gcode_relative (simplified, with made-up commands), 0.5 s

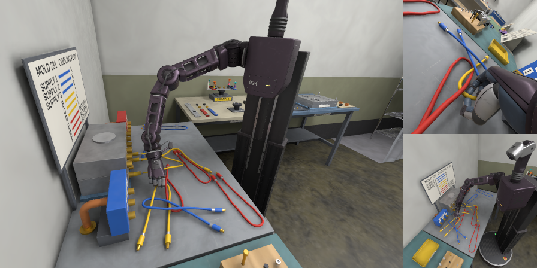R 486 -214 28, -2 2 -100, 57 82 0, 1, tips 15 26 90, 16 43 92, 5 36 58, -8 34 51, -17 34 47. Base. Camera 913 235 572, -76 -48 -44, -56 82 7

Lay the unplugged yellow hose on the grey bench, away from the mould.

G91 G1 X-0.5 Y-2.5 Z77.1 A-0.3 B0.1 C-14.8 S0.0
M100 (thumb) 0.0 1.0 -0.1
M100 (index) 0.0 -1.1 -0.5
M100 (middle) 0.0 0.1 -2.6
M100 (ring) -0.5 0.4 -3.4
M100 (little) -0.6 -0.5 -2.8
